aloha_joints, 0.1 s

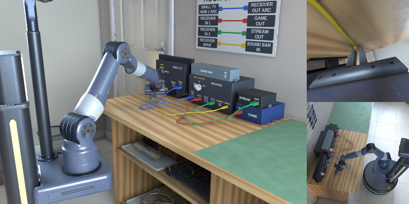R joints -30 46 67 54 43 -81, 568 433 18, 18 74 -65, -97 23 0, 11. Torso joints 275. Base. Camera -114 -1179 478, 38 89 -27, 92 -40 -1
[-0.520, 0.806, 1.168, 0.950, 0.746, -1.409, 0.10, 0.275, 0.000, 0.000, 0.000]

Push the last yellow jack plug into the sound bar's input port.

[-0.514, 0.775, 1.199, 0.947, 0.745, -1.403, 0.00, 0.275, 0.000, 0.000, 0.000]
